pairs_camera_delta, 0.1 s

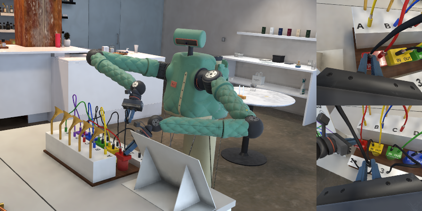R -167 81 1898, -25 87 -43, -95 -13 28, 13. L -162 235 1746, -72 68 -11, -38 -25 89, 12. Base. Camera 780, 6 -97 -25

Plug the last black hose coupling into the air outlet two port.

R: position x=+0 y=+0 z=+0 rotation rx=-0.1 ry=+0.0 rz=+0.0 grip=-12 | L: position x=+0 y=-1 z=+0 rotation rx=+0.1 ry=+0.0 rz=+0.0 grip=+15 | base forward=+0 left=+0 turn_left=+0.0
